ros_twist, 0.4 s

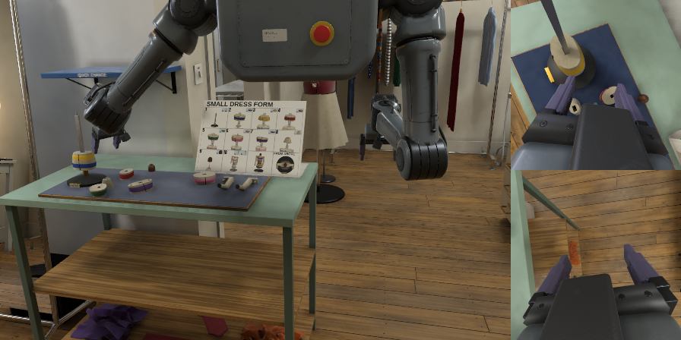R 429 -219 923, 50 0 -87, 0 -100 0, 94. L 411 742 946, 40 46 -80, 79 -62 4, 70. Base. Camera -1028 -98 1327, 94 19 -30, 19 -98 -4

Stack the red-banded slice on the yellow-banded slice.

right_twist: {linear: {x: 0.000, y: 0.000, z: 0.000}, angular: {x: 0.00, y: 0.00, z: 0.00}}
right_gripper: {position: 0.094}
left_twist: {linear: {x: 0.021, y: -0.069, z: -0.080}, angular: {x: 0.04, y: 0.04, z: -1.16}}
left_gripper: {position: 0.070}
cmd_vel: {linear: {x: 0.000, y: 0.000}, angular: {z: 0.000}}
